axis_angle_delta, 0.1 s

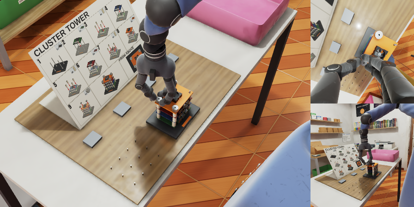R 564 9 135, -3 -2 -100, -73 -68 4, 4, tips 0 -14 177, 15 7 178, -15 18 181. Camera -79 463 1088, 51 -35 -78, -57 -82 0

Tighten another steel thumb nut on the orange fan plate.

position: -0.1 0.1 -0.2; rotation: 0.14 0.19 -0.97 0.2; gripper: 0.0; thumb: 0.0 0.8 -0.3; index: 0.0 0.2 0.1; middle: 0.0 -0.6 -0.1
